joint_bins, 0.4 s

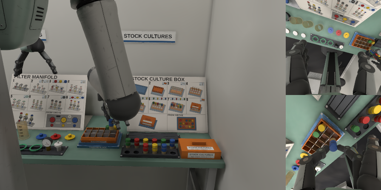R joints -9 15 -11 112 54 -106 108, 379 -297 129, -1 0 -100, -84 -54 0, 17, tips 0 -18 144, 23 89 140, 0 16 146, -23 86 142. L joints 100 12 -106 98 -75 7 -94, 486 13 333, 0 0 -100, 0 -100 0, 126, tips 0 76 145, 23 -74 147, 0 -74 147, -23 -74 147. Torso joints 931. Base. Camera -487 -270 529, 93 -18 -32, -19 -98 1

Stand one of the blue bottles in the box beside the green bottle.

161 117 113 96 121 131 141 5 128 128 128 128 128 128 128 128 128 128 127 128 128 128 128 128 128 128 128 255 128 128 128 128 128 128 128 128 128 128 128 128 128 128 128 128
